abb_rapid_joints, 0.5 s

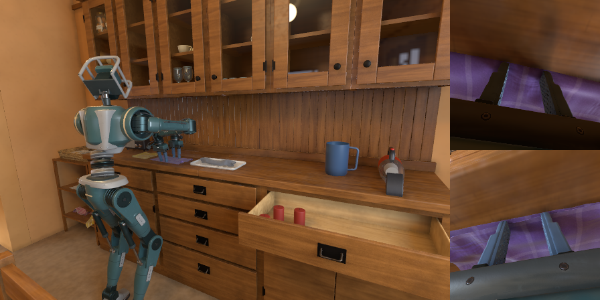R joints 82 19 -99 109 -114 83 -85, 406 -16 200, 23 -1 -97, 4 100 0, 44. L joints 82 2 -93 59 85 -82 -126, 536 -19 199, 0 -1 -100, -5 -100 1, 43. Torso joints 442. Base. Camera -829 -1259 599, 84 50 -20, 51 -86 -3
T_ROB_R: MoveAbsJ [82.3,18.8,-98.8,108.7,-113.7,82.9,-84.5], vmax, fine, tool0;
T_ROB_R: g_MoveTo 43.6;
T_ROB_L: MoveAbsJ [81.8,2.1,-93.4,58.6,85.0,-82.3,-126.0], vmax, fine, tool0;
T_ROB_L: g_MoveTo 43.3;
Set_torso [442.1];
Set_base [0.0,0.0,0.0];

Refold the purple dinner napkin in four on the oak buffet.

T_ROB_R: MoveAbsJ [82.1,18.6,-99.0,108.5,-114.0,82.8,-84.1], vmax, fine, tool0;
T_ROB_R: g_MoveTo 33.7;
T_ROB_L: MoveAbsJ [81.6,2.3,-93.5,59.1,84.5,-81.8,-125.6], vmax, fine, tool0;
T_ROB_L: g_MoveTo 34.2;
Set_base [0.0,0.1,0.0];
